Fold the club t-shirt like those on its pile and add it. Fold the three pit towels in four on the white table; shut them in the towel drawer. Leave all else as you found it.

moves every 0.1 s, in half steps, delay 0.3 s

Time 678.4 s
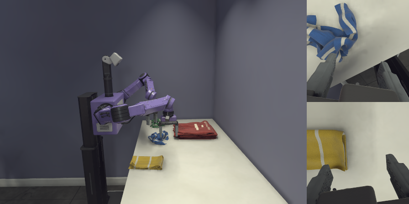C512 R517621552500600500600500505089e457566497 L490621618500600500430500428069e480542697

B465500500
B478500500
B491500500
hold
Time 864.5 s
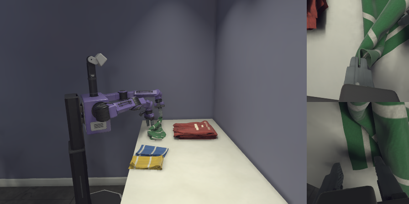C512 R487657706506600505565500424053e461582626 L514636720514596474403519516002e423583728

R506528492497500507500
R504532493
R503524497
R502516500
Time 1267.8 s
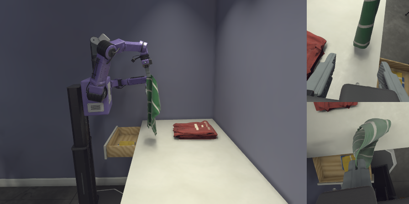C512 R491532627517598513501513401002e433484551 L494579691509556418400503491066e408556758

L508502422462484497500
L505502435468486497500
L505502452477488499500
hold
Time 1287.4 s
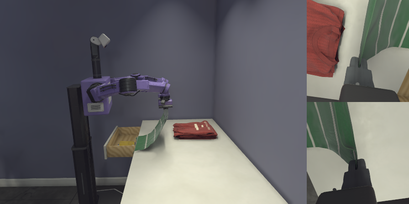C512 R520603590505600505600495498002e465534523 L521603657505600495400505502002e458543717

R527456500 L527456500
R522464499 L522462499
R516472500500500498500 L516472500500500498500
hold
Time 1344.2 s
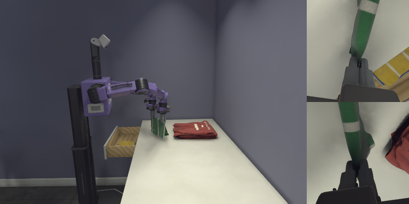C512 R516627640500600500582500557009e479542571 L495626672499600500418499443005e444562737

R502500501500540498500 L551500517501538498500
R502502501499540496500 L553502516500538498500
R503502503499540496500 L553504514499538496500e514516480
R503504505500538498500 L553504514501540496500e513518478
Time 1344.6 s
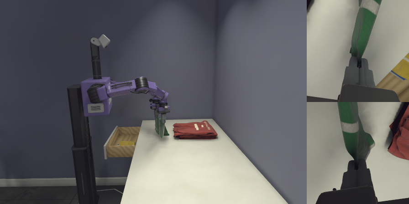C512 R517627640500600500594500534004e479540572 L504627676500600500406500466005e445563736

R501506506501538498500 L552504512501540496500
R502506508501538498500 L552506510501540496500
R502506508501538496500 L551506508501538496500
R501506506500532498500 L542506504500530498500
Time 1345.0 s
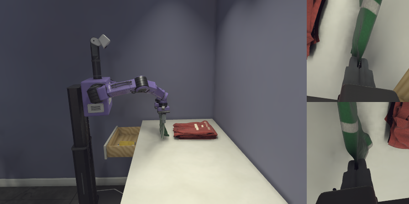C512 R517627641501600499599499515004e479539574 L512627679501600500401501485005e448565732

R501504506500524498500 L532504503500522498500
L518502500500514498500
hold
R498500500500502500500
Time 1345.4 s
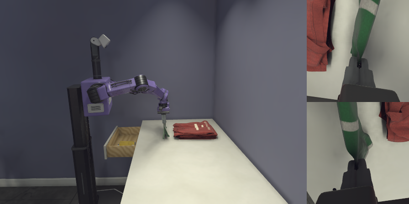C512 R518628642503600499599497490004e478538576 L521628680503600500401503510005e451567728

hold
hold
hold
hold
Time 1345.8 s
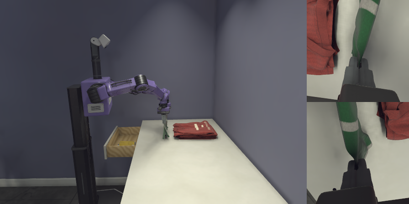C512 R518629642503600499599497485004e478537577 L524628680503600499401503516005e452567726

hold
hold
hold
hold
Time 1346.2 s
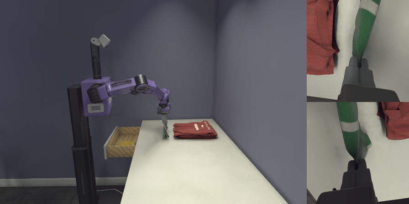C512 R518629642503600499599497485004e478537577 L524628680503600499401503516005e451567726

R492504500500500498500 L492506502500500498500
R482512502499500496500e499498496 L482512502499500496500
R470522503498500492500e500498498 L470522505498500492500
R462528505500500490500e499494504 L462526505498500490500
R458532506499500488500 L458532506499500488500
R456532506499500488500 L456534506499500488500e456522541
R456534506497500488500 L456534506497500488500
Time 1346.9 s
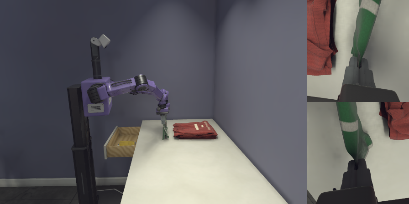C512 R515630643505600499599495484004e478537577 L521630681505600499401505516005e449568729

R458534506497500488500 L456534506497500488500
R466528506498500490500 L464528504498500490500
R474520504 L474520504
R484510502499500496500 L486512501
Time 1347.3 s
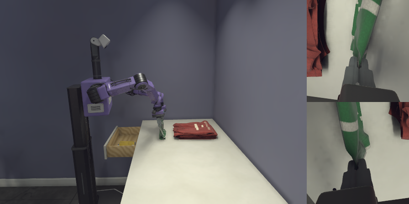C512 R509635644511599498598489485004e477535579 L515635682512599498402512515005e443571735

hold
L498502500
hold
R500500500
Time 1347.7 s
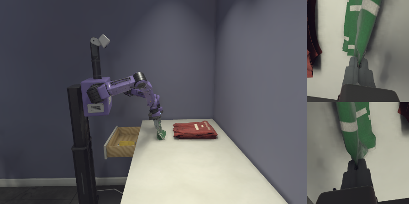C512 R503640645517599497597483485004e476534583 L509640683517599497403517515005e438573739

hold
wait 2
B493500503
B480500509
B465499516
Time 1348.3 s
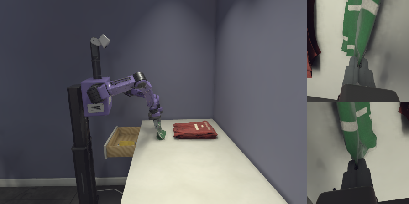C512 R503640645517598497597483485004e476534583 L509640683517599497403517515005e438573739

B453499522
B445499525
B441499526
B443499526
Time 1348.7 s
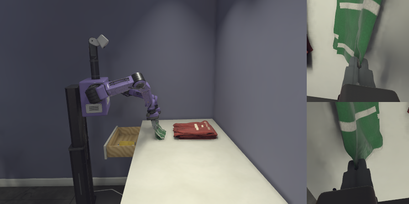C512 R496641647516599497598484487004e469534584 L501641685516599498402516513005e428573740

R504502499 B449499523
B460499518
B473500512
L506502501500500500500 B488500504
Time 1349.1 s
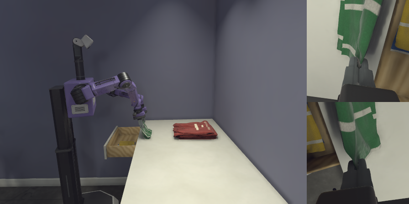C512 R468640651517598498598483495004e447534587 L470640690517599499402517505005e394573739

L508504500
hold
hold
hold
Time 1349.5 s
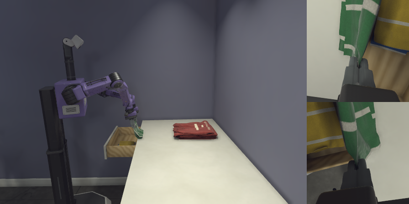C512 R454639652518598499598482499004e436534588 L454639691518598500402518502005e377573737

hold
hold
hold
hold
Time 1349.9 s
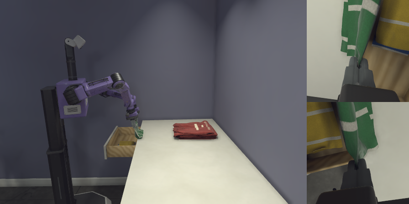C512 R456640653517599499599483498004e437534588 L456640691517599499401517502005e378573737

hold
hold
R493508497500500498500 L493508497500500498500
R489520496501500496500 L489520496499500496500
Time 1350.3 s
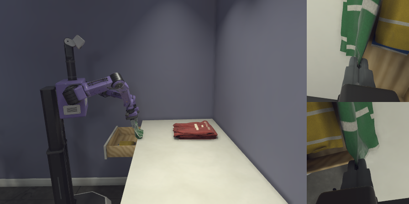C512 R455640652517599499599483498004e437534588 L456640691517599500401517502005e378573737

R483534496501500494500 L484534494501500494500
R478544495500500492500 L478544493500500492500
R474548494500500492500 L474550494500500490500
R470550497502500489500 L470550497500500490500
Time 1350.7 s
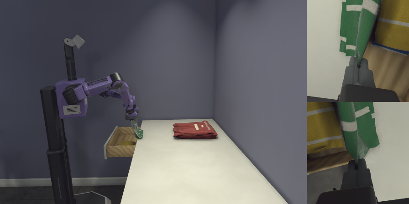C512 R455641652518598499598482498004e436534588 L456641691518598499402518502005e377573738

R471552499e487520534 L470552497500500490500e471524507
R471552499500500492500e489526531 L471552499500500492500e471522507
R469552499501500494500e495536524 L471552499500500492500e472524505
R469550499500500492500e498542517 L469552499e474520504
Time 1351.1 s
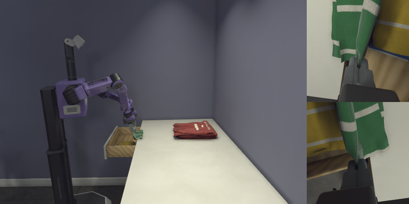C512 R451649652523597499597477498004e434535593 L451649690523597500403523502005e373575739

R465550500e502548510 L465550500501500494500
R463546501501500494500e504554507 L461546501
R459542501e504550501 L457542502499500496500
R455540500e506554499 L455540500499500496500
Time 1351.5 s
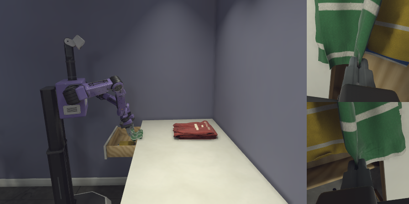C512 R446658651527596499596473498004e433540598 L446658690527596499404527502005e369579740

R451536501500500498500e503556497 L453536501
R451532501500500498500e501552498 L451532499
R459526500e498538500 L457526500500500498500
R467516500501500498500e496524507 L467518502
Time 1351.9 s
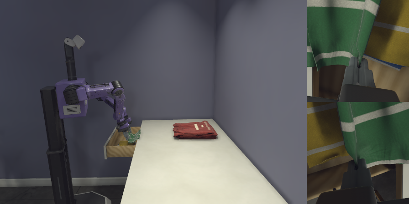C512 R439665652530596499596470498004e434549598 L440665690530595499405530502005e364581741

R482510500
L492504500
R498500500
hold
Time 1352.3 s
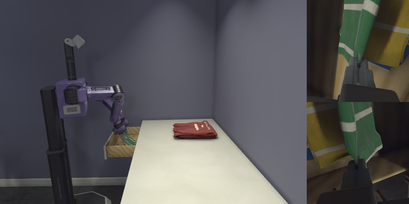C512 R432670652531595499595469498004e434556598 L433670690531595499405531502005e360582742

hold
hold
hold
R494504499e501510496 L494506499
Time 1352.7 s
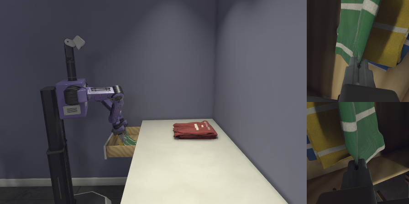C512 R431670652531595500595469498004e433556599 L432670690531595499405531502005e359583742

R487510499499500502500e501520496 L485512499500500502500
R479520499e503534487 L477520499
R471526501499500504500 L471526501501500504500
R469530501501500504500 L469530501501500504500
R469532501501500506500 L467532502499500506500
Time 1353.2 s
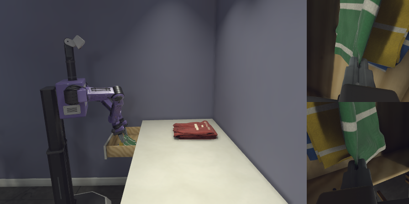C512 R430671652531595500595469498004e434558598 L431671690531595499405531502005e359583742

R469534499501500506500 L469532501499500506500
R469534501500500508500 L469534501500500508500
R471536501500500508500 L471536501500500510500
R473536500500500510500 L473536500500500510500
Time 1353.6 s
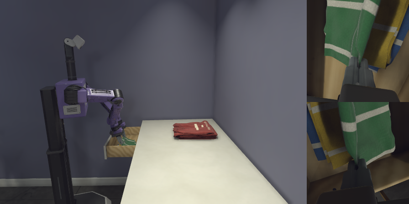C512 R426675652529596499596471498004e433563598 L427675690529596500404529502005e357584742

R479530499e495530495 L480530501500500508500
R485522499501500506500e497524495 L485522499
R492512500501500504500 L492514500501500504500
R496506499 L496506499500500502500
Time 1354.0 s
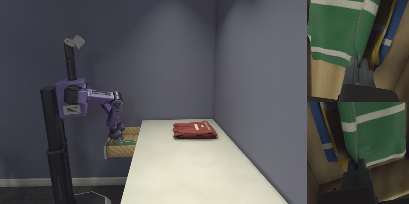C512 R420682652524597499597476498004e431568599 L421682690524597500403524502005e358585741

hold
hold
hold
hold
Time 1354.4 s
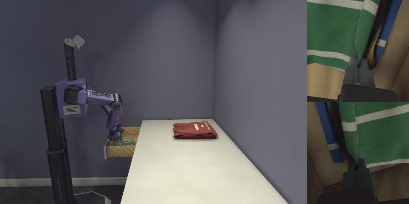C512 R418685652521598500598479498004e431571598 L419685690521598500402521502005e358586741

R496504501500500502500 L496504501500500502500
R490506500499500504509 L490506500501500504508
R484506500500500508500 L484506500500500508500
R480504501500500510513 L481504498500500510509
R477502499501500512500 L479500499500500510500e496502501
R477500499501500512506 L480500501501500512506
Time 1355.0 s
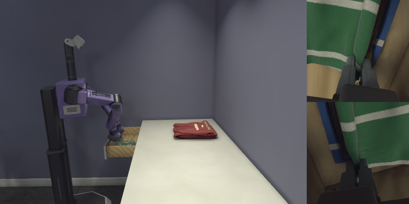C512 R418685652520598500598480498009e431571598 L419685690520598500402520502013e358586741

R478498501501500512500 L478498501499500513500
R480494501500500510500 L480494501499500513500
R485480499500500508500 L484480500
R492462500499500506503 L490464500501500506503
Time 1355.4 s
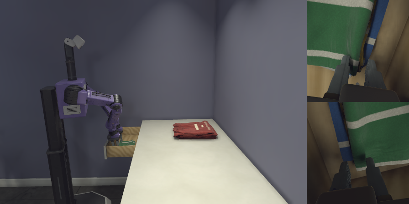C512 R414686652513599500599487498028e431572597 L415686690513599500401513502028e358586741

R496440499499500506500e521460483 L496442501501500504500
R500424500e521450485 L500424500501500504500
R504414499e524442478 L504412499
R508410500500500502503 L508408498501500504503
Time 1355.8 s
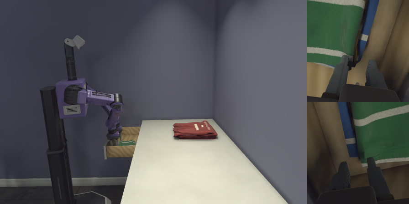C512 R412682652508600500600492498031e432570596 L412682690509600500400509502031e358584742

R512408499 L510408500e495468514
R512410499499500502500 L514412499e495470514
R512426499499500502500 L513428501499500502500e498476509
R508446500 L510446500e501480506
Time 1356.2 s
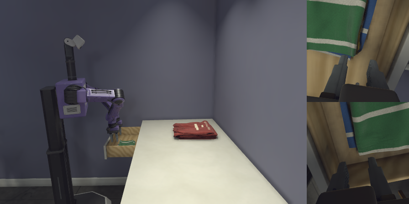C512 R412669652507600500600493498034e436561593 L413669690507600500400507502034e356578745

R506470501 L504468501e500490502
L502486500500500502500
R500496500
hold
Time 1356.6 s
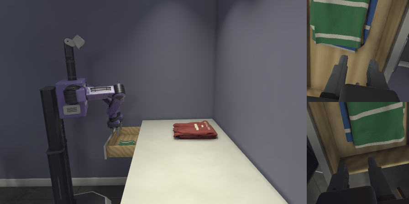C512 R414656652506600500600494498034e438552590 L415657690506600500400506502034e356574747

L500500500
hold
R500496492500500502503 L492500502
R502490481 L477500506
R505480462501500504505 L455502509500500502496
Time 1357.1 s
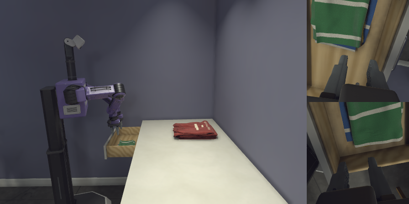C512 R414655652506600500600494498034e438551589 L415655690505600500400505502034e356574747

R508472440499500506500e519474442 L435502513
R511468425500500508500e521470425 L426504516
R514466419e520468413 L423508514
R517466416499500506500e515468414 L427512513
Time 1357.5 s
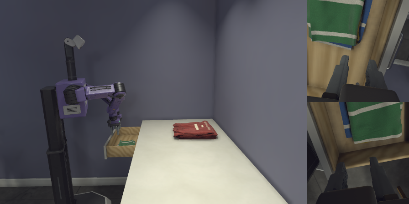C512 R415653648504600500600496498039e439549587 L411655691505600500400505502030e353573747

R519468415e511466409 L431518512500500498500
R521470415e505468410 L435524511499500496500
R523472414e499468410 L441530510499500494500
R522472412e494470407 L445538509501500494500
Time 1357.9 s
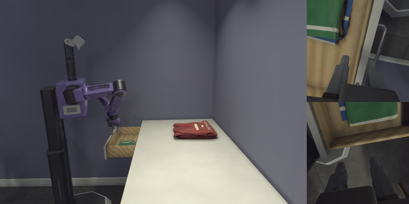C512 R417647635500600500600500498039e443544573 L398656694505600500400505502030e344569750

R520474413e489474404 L452546505500500492500
R518478413 L460558505501500487500
R517482418 L470572503500500482500
R513484427 L476582502501500477500
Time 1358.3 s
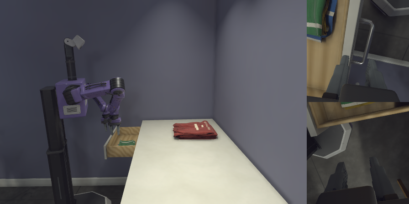C512 R421642621500600500600500498039e443539558 L389662696508600500400508502030e336566750

R510488438 L484586500500500473500
R508492455e483496445 L491588498498502474500
R506496472 L500588498499502478500
L511578493498502482500e497558480
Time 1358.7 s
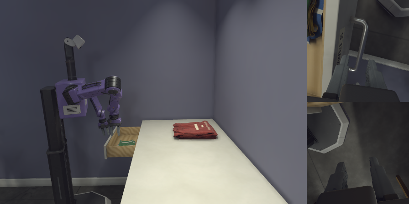C512 R424639607500600500600500498039e440535542 L384674696518598500402518501030e333568750

L519560493499500488500e469562474
L515538501e453548476
L508518506501498496500e463528484
hold
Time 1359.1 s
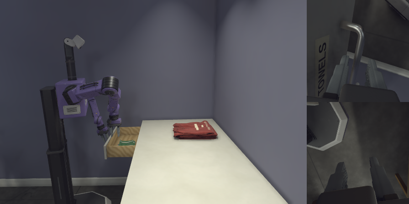C512 R425638602500600500600500498039e438535535 L384688695530595499405530502030e335576748

hold
hold
L500500500
L500500500500500500484
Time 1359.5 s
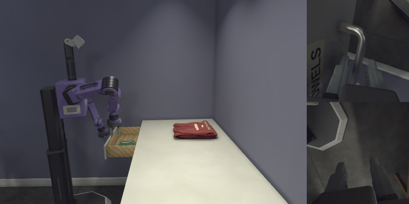C512 R425638602500600500600500498039e438535535 L385691696533595499405533501030e329582745

hold
hold
hold
L498500500500500500486
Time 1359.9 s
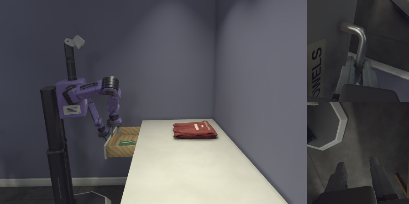C512 R425638603500600500600500498039e438535535 L386691696533594500406533501014e329582744

hold
hold
hold
hold
hold
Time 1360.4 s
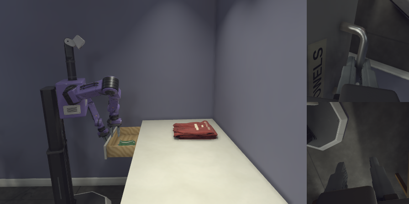C512 R425638602500600500600500498039e438535535 L386691696533594499406533501012e329582744

L508500498500502498500e495506495
L520500499501502496500e487514491
L541500499500502492500e482526484
L559500498501502485500e480536478
L575500496500500484500e479542472
L580500497500502484500e478546468
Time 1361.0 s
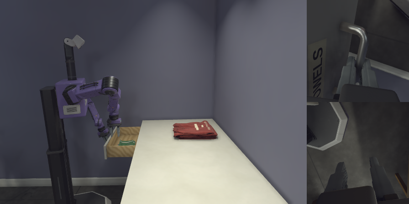C512 R424638603500600500600500498039e438535535 L386691696533594499406533501012e328583744

L578500498500502484500e477548464
L575498496500502482500e479550462
L573498497500502482500e480550458
L576498498500502482500e481550455
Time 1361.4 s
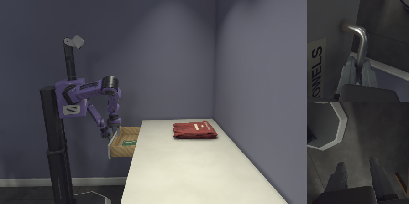C512 R425638603500600500600500498039e438535535 L396691696539592500408539501012e325588740

L576498498500502482500e485550452
L576498498500502484500e490548451
L574498499500502484500e500544457
L573498497501500485500e512538464
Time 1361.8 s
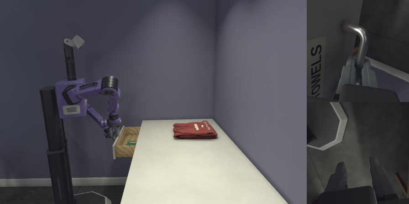C512 R424638603500600500600500498039e438535535 L406691696547588499412547501012e321596734

L573496497499500486500e528528479
L574496499e541520492
L574496499500502490500e549514501
L574496499500502490500e552512502
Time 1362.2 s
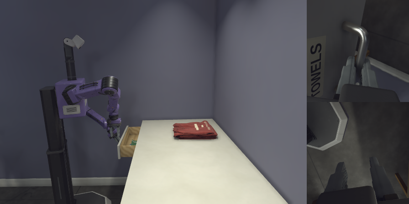C512 R424638602500600500600500498039e438535535 L416691695553585499415553501012e320603727

L574496499500502490500e549514497
L574496499500500490500e545516491
L574496499500500490500e544518485
L574496499500500490500e541518482
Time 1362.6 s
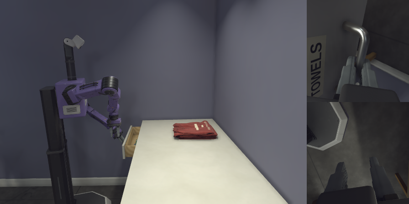C512 R424638602500600500600500498039e438535535 L425691695556583499417556501012e327606727

L574496499500500490500
L574496499500500490500
L574496499500500490500
L572496499500500490500
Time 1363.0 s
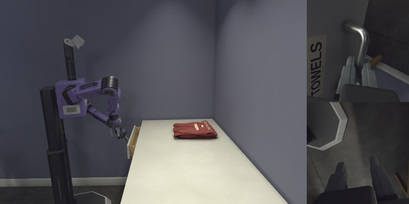C512 R424638602500600500600500498039e438535535 L436691695559581499419559501012e334608725

L562496500
L549496501501500494500
hold
L523496501
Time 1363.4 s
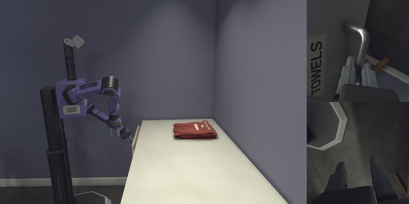C512 R424638602500600500600500498039e438535535 L446691695562578499422562501012e341611722

L516496500501500496500
hold
hold
hold
L518496500
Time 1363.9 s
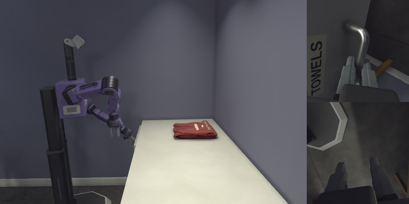C512 R424638603500600500600500498039e438535535 L449691695563578499422563501012e344611721

L525496500
L533496500
L537496499
L539496501
L539496501
L539496501e523506486
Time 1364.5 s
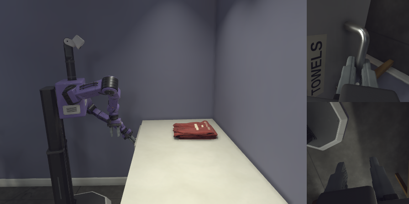C512 R424638603500600500600500498039e438535535 L451691695563577499423563501012e346611721

L539496501
L535496500
L531496501
hold
